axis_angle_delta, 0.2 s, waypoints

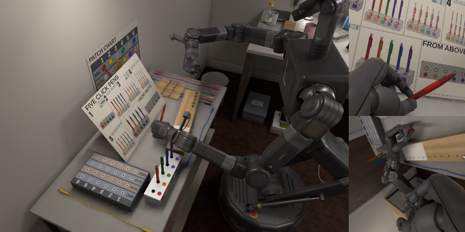R 488 -61 1047, -37 87 32, 22 41 -88, 4, tips 15 33 124, 16 61 125, 6 43 75, -10 40 66, -21 39 60. L 618 94 831, 18 -81 -57, -97 -5 -23, 0, tips 15 -37 125, 16 -56 126, 6 -44 67, -10 -42 59, -22 -41 53. Base. Camera 441 916 1695, 10 -71 -70, -99 -14 0

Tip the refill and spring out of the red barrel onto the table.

right position: 0.0 -0.1 0.0; gripper: 0.4; thumb: 0.0 0.0 0.0; index: 0.0 0.0 0.0; middle: 0.0 0.0 0.0; ring: 0.0 0.0 0.0; little: 0.0 0.1 -0.1
left position: -0.2 -0.7 -0.5; rotation: 0.97 -0.23 0.00 10.3; thumb: 0.1 -0.7 -0.2; index: 0.1 0.7 -0.2; middle: 0.0 0.0 0.0; ring: 0.0 0.0 0.0; little: 0.0 0.0 0.0
